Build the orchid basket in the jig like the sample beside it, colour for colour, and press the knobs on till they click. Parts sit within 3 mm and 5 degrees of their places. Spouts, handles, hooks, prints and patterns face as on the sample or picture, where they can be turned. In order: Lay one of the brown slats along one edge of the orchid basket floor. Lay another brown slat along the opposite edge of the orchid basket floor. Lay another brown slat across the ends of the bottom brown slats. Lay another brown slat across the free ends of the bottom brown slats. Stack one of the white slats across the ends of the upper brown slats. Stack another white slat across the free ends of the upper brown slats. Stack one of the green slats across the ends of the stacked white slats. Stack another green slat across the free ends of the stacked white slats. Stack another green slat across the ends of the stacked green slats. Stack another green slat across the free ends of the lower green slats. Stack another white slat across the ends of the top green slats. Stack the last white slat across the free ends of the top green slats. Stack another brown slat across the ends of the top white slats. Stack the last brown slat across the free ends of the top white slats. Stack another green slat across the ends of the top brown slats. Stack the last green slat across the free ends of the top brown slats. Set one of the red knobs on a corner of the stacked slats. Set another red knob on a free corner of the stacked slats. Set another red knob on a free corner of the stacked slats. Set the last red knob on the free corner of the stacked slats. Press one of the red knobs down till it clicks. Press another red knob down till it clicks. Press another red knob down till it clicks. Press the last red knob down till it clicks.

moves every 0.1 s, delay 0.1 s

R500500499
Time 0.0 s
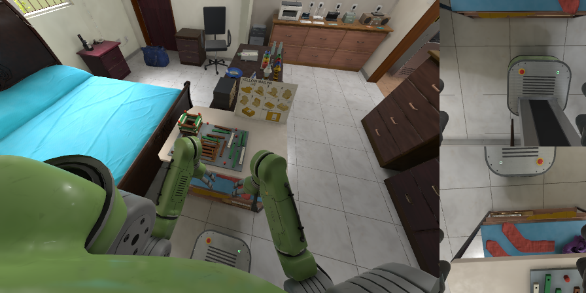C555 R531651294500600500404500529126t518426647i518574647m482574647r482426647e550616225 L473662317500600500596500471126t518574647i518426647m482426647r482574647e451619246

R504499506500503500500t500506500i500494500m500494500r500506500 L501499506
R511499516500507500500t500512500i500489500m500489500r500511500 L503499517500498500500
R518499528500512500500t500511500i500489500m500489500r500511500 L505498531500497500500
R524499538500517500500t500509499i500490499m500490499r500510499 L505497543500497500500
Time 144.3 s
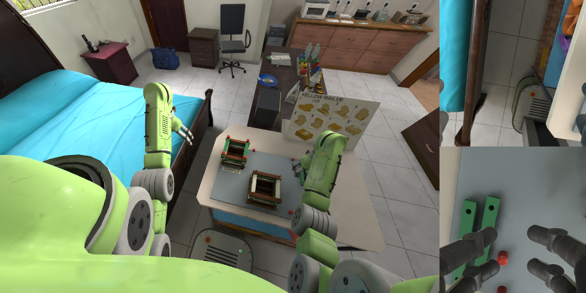C555 R606676330499600500400499505028t518478647i518522647m482522646r482479646e569625264 L446641360500600500599500489126t518574647i518426647m482426647r482574647e452602286

R517515502501516499500
R513513501500513499500
R507507500500508500500
hold
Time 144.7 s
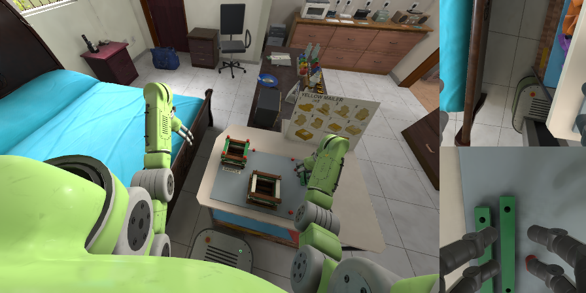C555 R612681331499600500403500524028t518478647i518522647m482522646r482479646e572626265 L446641360500600500599500489126t518574647i518426647m482426647r482574647e451602286

hold
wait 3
R499499499
hold
hold
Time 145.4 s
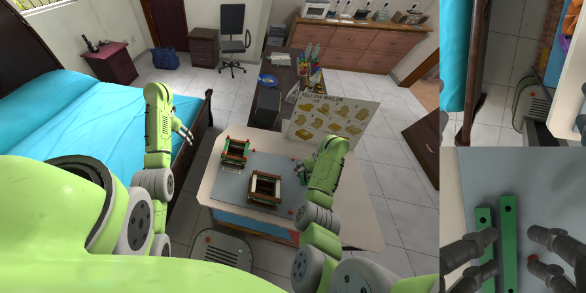C555 R612681331500600500403500524028t518478647i518522647m482522646r482479646e572626265 L446641360500600500599500489126t518574647i518426647m482426647r482574647e451602286

R498506498
R497513498
R498512499
R499507500
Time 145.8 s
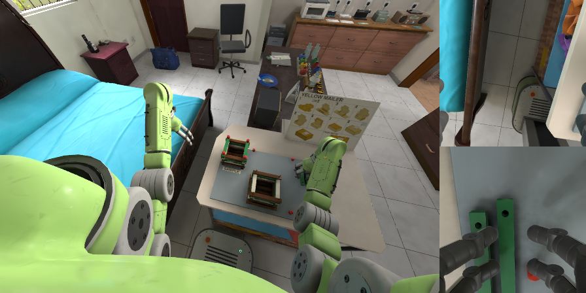C555 R611685331500600500403500524028t518478647i518522647m482522646r482479646e571628265 L446641360500600500599500489126t518574647i518426647m482426647r482574647e452602286

R497503499
R494500500
R493499500
R494500500
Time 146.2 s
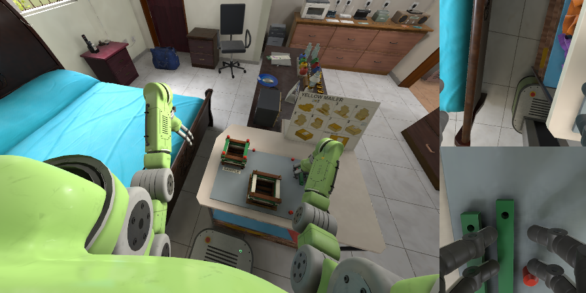C555 R609686331500600500403500524028t518478647i518522647m482522646r482478646e570628265 L446641360500600500599500489126t518574647i518426647m482426647r482574647e452602286

R499500499
R504501498
R505504498r500500501
R502506499
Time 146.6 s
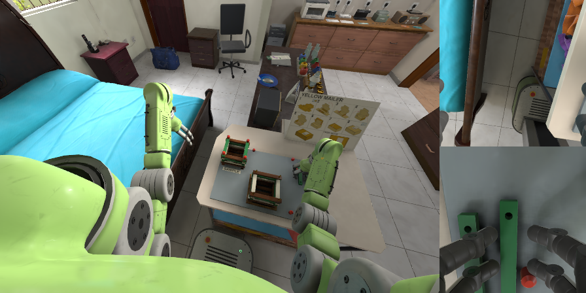C555 R610688331500600500403500524028t518478647i518522647m482522646r482478647e571628265 L446641360500600500599500489126t518574647i518426647m482426647r482574647e451602286

hold
R499501499
Rr500498500
hold
Rt500503500i500497500m500498500r500503500
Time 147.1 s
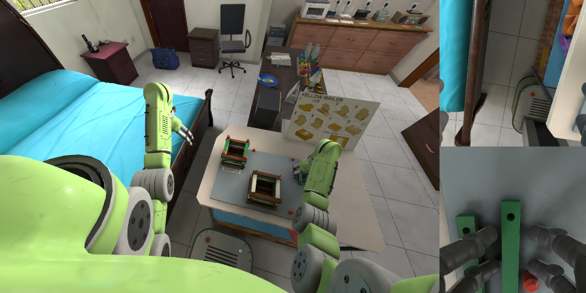C555 R610688331500600500403500524027t518478647i518521647m482522646r482479646e571629265 L446641360500600500599500489126t518574647i518426647m482426647r482574647e452602286

Rt500505500i500495500m500495500r500505500
R500500500t500505500
Rt500505500i500494500m500495500r500505500
Rt500504500i500494499m500495500r500505500
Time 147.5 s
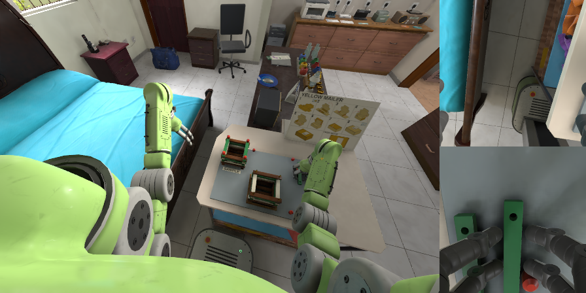C555 R610688332499600500403499524018t518485647i518519647m482517646r482484647e571629265 L446641360500600500599500489126t518574647i518426647m482426647r482574647e452602286

Rt500503499i500494498m500496499r500505499
Rt500510496i500484494m500486495r500514494
Rt500511495i500483493m500484493r500516493
R500497499t500511495m500484493r500516493
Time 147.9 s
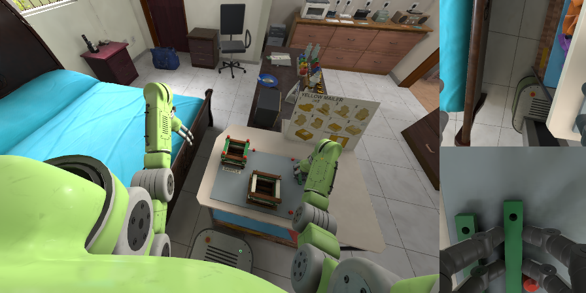C555 R610688331500600500403500524012t518487646i518515646m482514646r482486646e571629265 L446641360500600500599500489126t518574647i518426647m482426647r482574647e451602286

R499488499t500511495i500483493m500484493r500517493
R498478498t500512495i500482493m500483493r500518492
R490470492i500482492m500482492
R481468484500501500500r500518492
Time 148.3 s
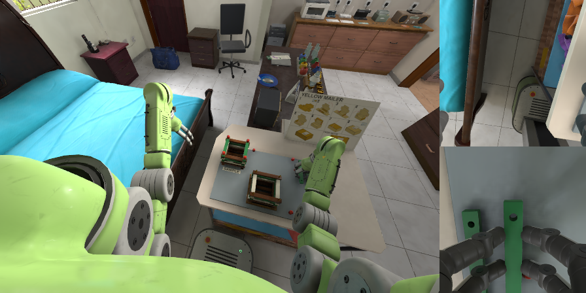C555 R608680330500600500403500524012t518487646i518515646m482514646r482486646e570627263 L446641360500600500599500489126t518574647i518426647m482426647r482574647e451602286

R473472477
R467476473
R465480472
R465482472
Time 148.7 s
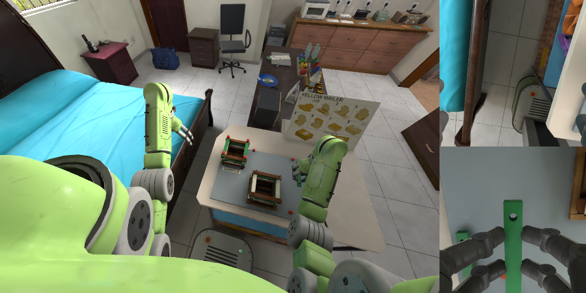C555 R595669320500600501403500525012t518487646i518515646m482514646r482486646e562628253 L446641360500600500599500489126t518574647i518426647m482426647r482574647e452602286

R464484472
R464484471
R465483472499501501500
R467484473
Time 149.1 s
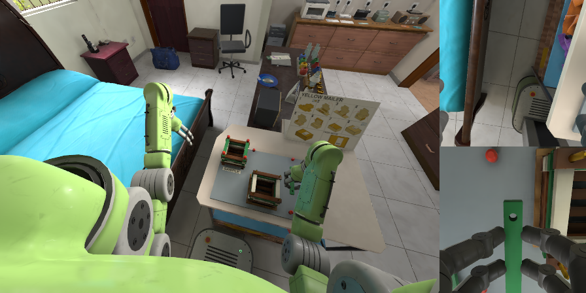C555 R578661307500600501403500526012t518487646i518515646m482514646r482486646e554626240 L446641360500600500599500489126t518574647i518426647m482426647r482574647e452602287

R474488478
R482492485
R490496492
hold
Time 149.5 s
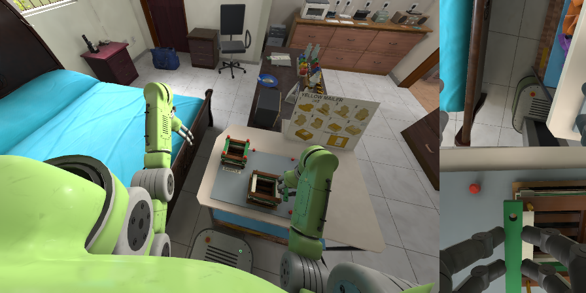C555 R571658302500600501403500526012t518487646i518515646m482514646r482486646e550623233 L446641360500600500599500489126t518574647i518426647m482426647r482574647e452602287

R500500499
hold
R499499499
R494500500500499500500
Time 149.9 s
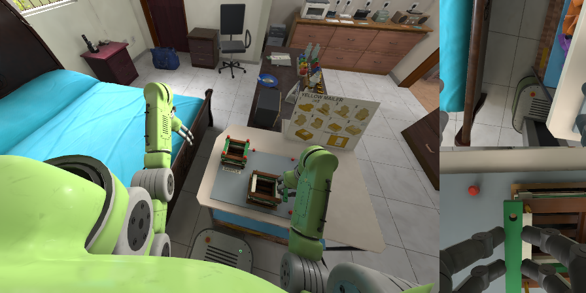C555 R571658302500600500403500526012t518487646i518515646m482514646r482486646e550623233 L446641360500600500599500489126t518574647i518426647m482426647r482574647e452602287

R490501501500498500500
R491503501
R494506501e499502499
R497509500e499503498
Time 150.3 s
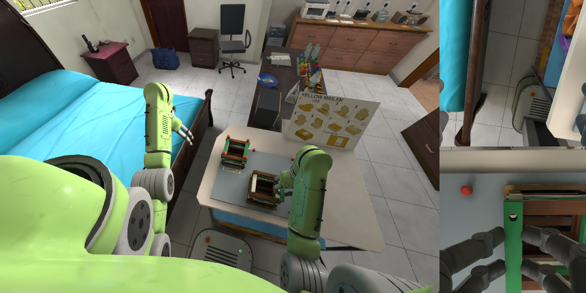C555 R567660303500600500403500524012t518487646i518515646m482514646r482486646e550624233 L446641360500600500599500489126t518574647i518426647m482426647r482574647e452602287

R499510499e499504497
R500512499e499505497
R500514499e499504497
R500509499e500503498
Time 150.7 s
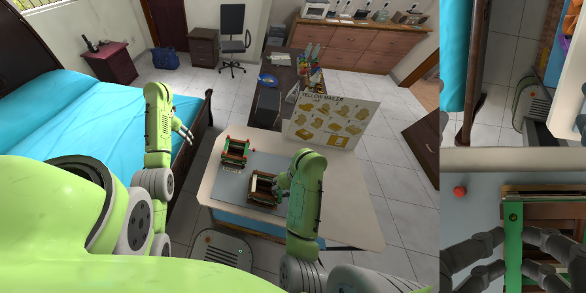C555 R567665303500600500403500524012t518487646i518515646m482514646r482486646e550625231 L446641360500600500599500489126t518574647i518426647m482426647r482574647e452602287

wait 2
R500500499t500509496i500487495m500487494r500514494
R500501499t500503499i500495499m500495499r500505499
Rt500499500i500501500m500501500r500499500
Rt500499500i500501500m500501500r500499500e500497499
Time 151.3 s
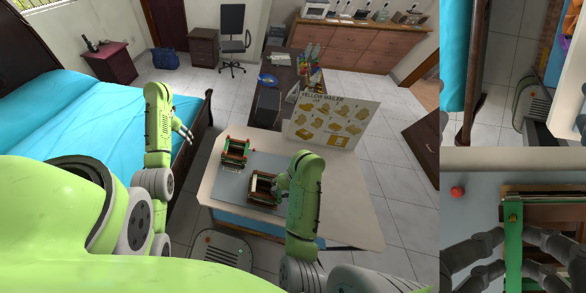C555 R567665303500600500403500524014t518486646i518516646m482515646r482485646e550625231 L446640360500600500599500489126t518574647i518426647m482426647r482574647e452602287

R500500499t500498500i500502500m500502500r500498500
R500499499t500498500i500502500m500502500r500498500
R500496499t500494500i500505500m500505500r500495500
R501491499r500495500
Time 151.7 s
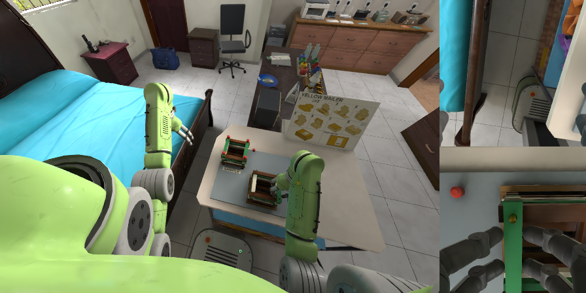C555 R567665303500600500403500524023t518481646i518520646m482519646r482481646e550625231 L446641360500600500599500489126t518574647i518426647m482426647r482574647e452602287

R502485500t500496500
R505482501
R514486506m500501500r500499500
R525493513
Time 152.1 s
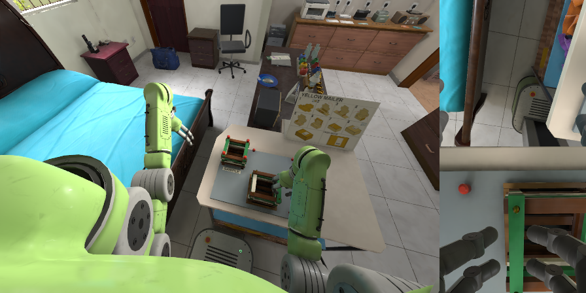C555 R572659305500600500403500524027t518479646i518522646m482521646r482479646e551621234 L446641360500600500599500489126t518574647i518426647m482426647r482574647e452602287

R534502519t500499500r500499500e510492523 Le500501501
R539511521
R540516522
R540519521
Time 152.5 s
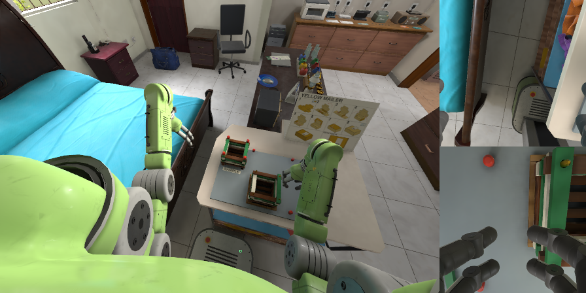C555 R586664313499600499403499524028t518478646i518522646m482521646r482478646e557620245 L446642360500600500599500489126t518574647i518426647m482426647r482574647e452603287

R540519521
R539520521
R539520521
R539520521
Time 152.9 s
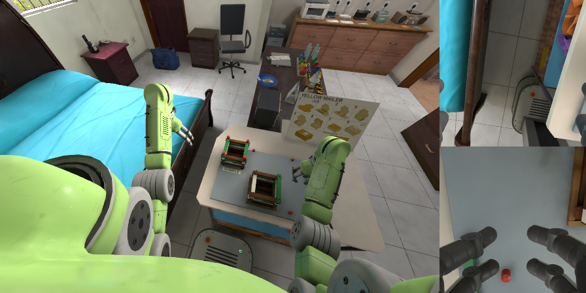C555 R606674324499600499403499524028t518478646i518522646m482522646r482478646e566622257 L446642360500600500599500489126t518574647i518426647m482426647r482574647e452603287

R538520521
R535518520
R528514515
R520510510
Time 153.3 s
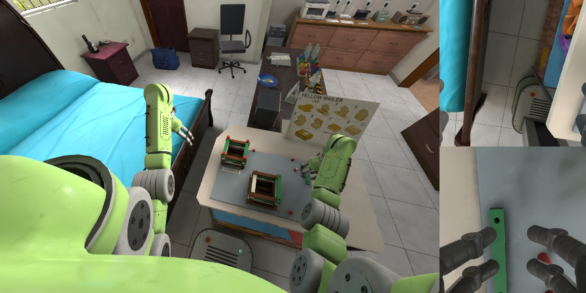C555 R619681331499600499403499524028t518478646i518522646m482522646r482478646e575620267 L446642360500600500599500489126t518574647i518426647m482426647r482574647e451603286

R510505505
hold
hold
hold
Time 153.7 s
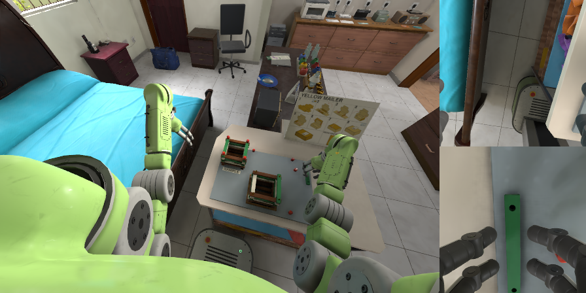C555 R621682332499600500403499524028t518478646i518522646m482522646r482478646e577619268 L446642360500600500599500489126t518574647i518426647m482426647r482574647e451603286

hold
R501506503
R501512506
R501512505
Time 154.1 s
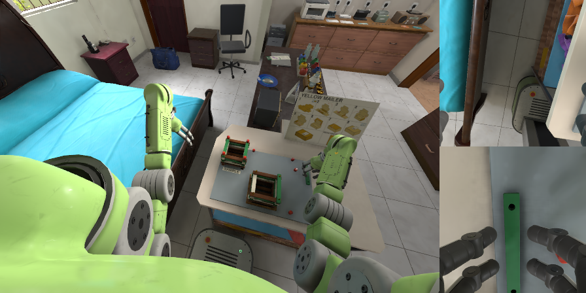C555 R621685334499600500403500524028t518478646i518522646m482522646r482478646e578619270 L446642360500600500599500489126t518574647i518426647m482426647r482574647e451603286

R500510501
R500508499501501499500
R499507498
R499504499500500500500
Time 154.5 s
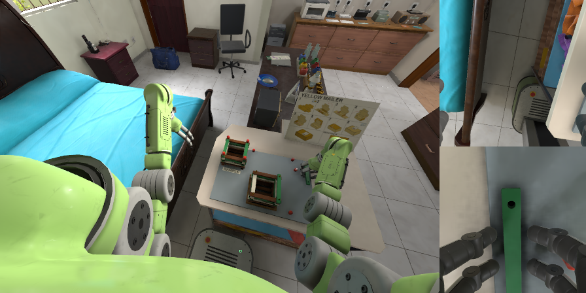C555 R622689334500600500403500525028t518478646i518522646m482522646r482478646e578621270 L446642360500600500599500489126t518574647i518426647m482426647r482574647e451603286

hold
hold
Rt500502500i500498500m500498500r500502500
R500500500t500504500i500496500m500496500r500504500
Rt500504500
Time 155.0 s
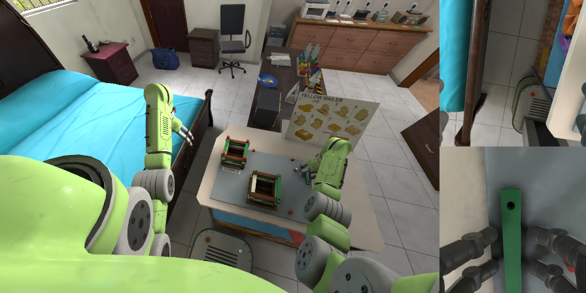C555 R622689334500600500403500525025t518480646i518521646m482520646r482479646e578620271 L446642360500600500599500489126t518574647i518426647m482426647r482574647e452603287

Rt500504500i500496500m500496500r500504500
Rt500504500i500496500m500496500r500505500
Rt500504500i500496500m500496500
R499499499i500496500r500505500
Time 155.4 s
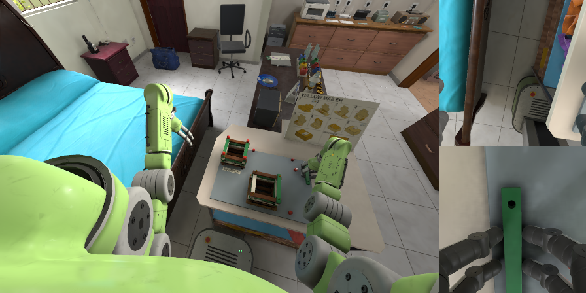C555 R622689335500600500403500525016t518485646i518516646m482515646r482481647e578620271 L446642360500600500599500489126t518574647i518426647m482426647r482574647e451603287

R499497499t500499500i500500501r500505500
R499488499t500506498i500491497m500492497r500508497
R498476498t500513495i500481492m500482493r500516493
R491464496t500517492i500476488m500476488r500523488
